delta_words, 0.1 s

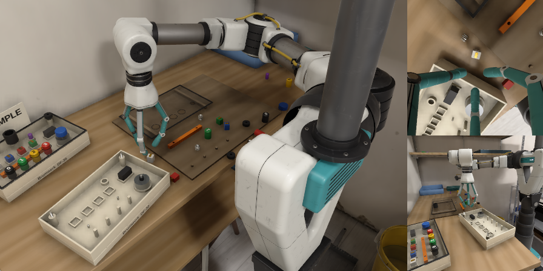R -153 626 709, -2 100 -1, 86 1 -52, 32, tips 0 -22 200, 19 11 200, -19 11 200. Base. Camera 711, 0 64 77, 100 0 0

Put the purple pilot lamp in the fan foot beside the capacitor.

R right 45 up 6 away 57 tipaway 1 ccw 2 tipright 1 close 1t500500500i500500500m500501500 B500500500
